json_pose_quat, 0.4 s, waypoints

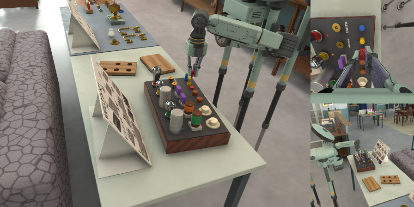R 527 183 158, 0 -1 -100, -99 15 0, 13. Base. Camera 1056 1072 727, -29 -75 -60, -94 34 3
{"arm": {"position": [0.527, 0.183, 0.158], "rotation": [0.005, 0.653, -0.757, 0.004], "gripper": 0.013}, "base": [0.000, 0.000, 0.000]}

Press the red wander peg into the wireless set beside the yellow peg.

{"arm": {"position": [0.528, 0.197, 0.125], "rotation": [0.002, 0.653, -0.757, 0.001], "gripper": 0.007}}
